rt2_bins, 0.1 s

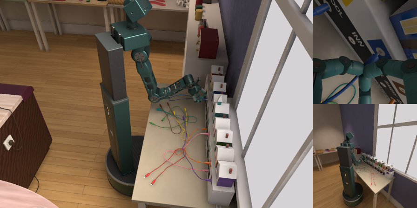R 462 -198 124, 50 -37 -78, -21 -93 31, 1, tips 0 -10 137, 5 3 134, -9 5 138. Base. Camera -496 -1215 1309, 37 64 -67, 88 -48 2

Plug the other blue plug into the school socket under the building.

0 130 127 128 128 128 128 255 128 128 128 128 128 128 128 128 128 128 128 128
